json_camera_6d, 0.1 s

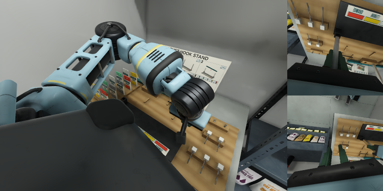R 309 139 213, 6 63 77, -94 -22 26, 22. L 166 102 437, 27 47 84, -77 -42 48, 16. Base. Head 51 41. Camera 1389, 0 -75 -66
{"right": {"position": [0.309, 0.139, 0.213], "rotation": [-0.334, 0.744, -0.579, -0.941, -0.222, 0.257], "gripper": 0.022}, "left": {"position": [0.166, 0.102, 0.437], "rotation": [-0.582, 0.776, -0.243, -0.767, -0.425, 0.481], "gripper": 0.016}, "base": [0.000, 0.000, 0.000], "head": [0.895, 0.723]}

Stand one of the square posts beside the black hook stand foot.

{"right": {"position": [0.309, 0.139, 0.213], "rotation": [-0.334, 0.744, -0.579, -0.941, -0.222, 0.257], "gripper": 0.022}, "left": {"position": [0.165, 0.106, 0.439], "rotation": [-0.582, 0.775, -0.246, -0.767, -0.423, 0.483], "gripper": 0.000}, "base": [0.000, 0.000, 0.000], "head": [0.894, 0.724]}
